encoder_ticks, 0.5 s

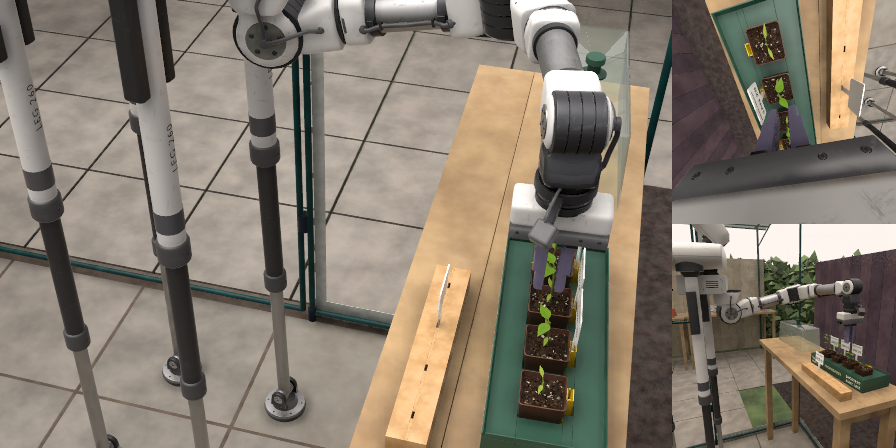R joints -15 103 86 83 78 95 9, 751 -260 172, 1 1 -100, -98 -22 -1, 14. Torso joints 634. Base. Camera 891 -1147 958, -33 70 -63, 90 43 0
1872,3216,3029,2995,2940,3133,2145,14,634,0,0,2048

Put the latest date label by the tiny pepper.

1800,3221,3003,3265,2915,3095,1975,28,634,0,0,2048
